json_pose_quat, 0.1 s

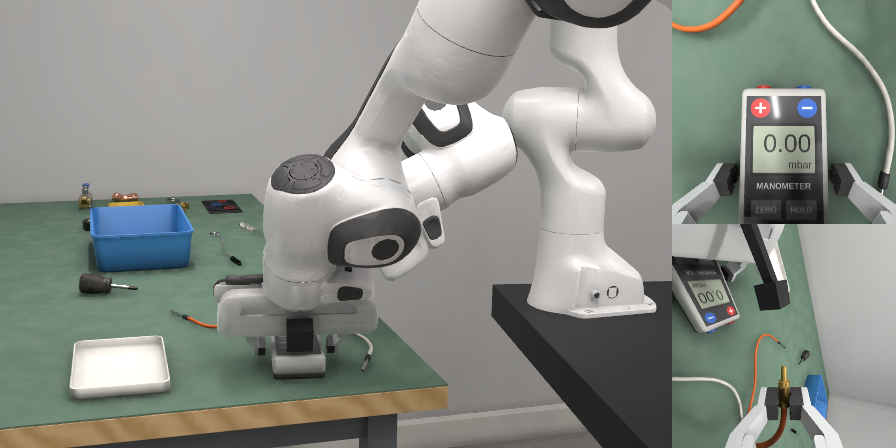R 512 -61 146, 90 5 -44, 43 -24 87, 9. L 570 65 22, 1 -49 -87, -100 -2 0, 80. Camera 622 1207 418, -9 -98 -20, -100 9 1
{"right": {"position": [0.512, -0.061, 0.146], "rotation": [0.311, 0.658, 0.534, 0.431], "gripper": 0.009}, "left": {"position": [0.570, 0.065, 0.022], "rotation": [0.177, 0.690, -0.678, 0.181], "gripper": 0.080}}

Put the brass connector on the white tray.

{"right": {"gripper": 0.000}, "left": {"position": [0.570, 0.067, 0.032]}}
